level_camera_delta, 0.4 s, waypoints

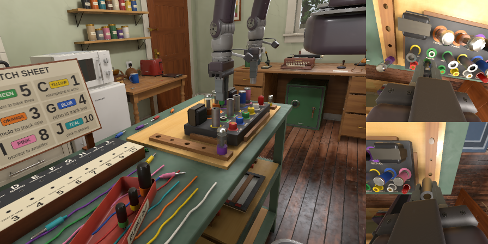R 319 201 1089, -1 100 0, 40 1 92, 28. L 125 216 797, -1 100 -1, 57 1 82, 20. Base. Camera 372, -2 36 93, 100 6 0

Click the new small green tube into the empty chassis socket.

R500500500500500499472 L508528513500500499480 B500500500
